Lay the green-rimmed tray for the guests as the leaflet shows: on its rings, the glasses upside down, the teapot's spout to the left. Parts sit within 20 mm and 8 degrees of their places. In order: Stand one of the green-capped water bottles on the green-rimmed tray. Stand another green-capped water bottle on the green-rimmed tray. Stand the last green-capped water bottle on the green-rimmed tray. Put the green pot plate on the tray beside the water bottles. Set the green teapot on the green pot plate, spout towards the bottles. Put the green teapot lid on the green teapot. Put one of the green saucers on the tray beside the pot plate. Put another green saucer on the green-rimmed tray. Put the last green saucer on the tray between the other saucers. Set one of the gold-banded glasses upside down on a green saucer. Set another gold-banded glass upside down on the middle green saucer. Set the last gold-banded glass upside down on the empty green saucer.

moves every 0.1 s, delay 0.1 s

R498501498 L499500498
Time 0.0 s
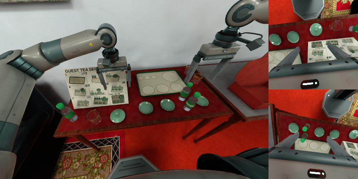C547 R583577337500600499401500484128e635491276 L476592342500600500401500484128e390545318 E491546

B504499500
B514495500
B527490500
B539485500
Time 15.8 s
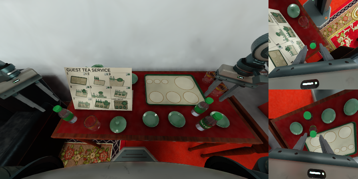C550 R605601318500600500413500549056e658563265 L395596305518598490451500413057e329549243 E500550

R497518500
R497513499
R497509499
hold
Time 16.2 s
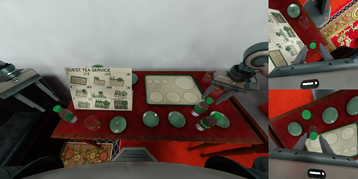C550 R605608318500600500413500549056e659564262 L395596305518598490451500413057e329549243 E500550

hold
R497501500
R497501500499500500471
hold
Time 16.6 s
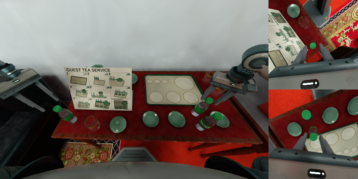C550 R605609318500600500413499548056e659564262 L395596305518598490451500413057e329549243 E500550

hold
hold
R497498499
R497488499500500500494
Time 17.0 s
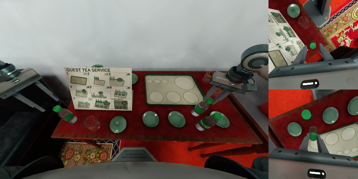C550 R605609318500600500413500549032e659564262 L395596305518598490451500413057e329549243 E500550

R495476501
R488465512
R479461525
R469467540e483501547
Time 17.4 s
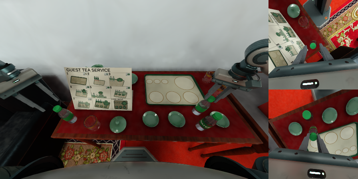C550 R604602320500600500413500549032e656565270 L395596305518598490451500413057e329549243 E500550

R462475551e478493553
R458484556e477486550
R456490558e477482545
R456493559e477476540
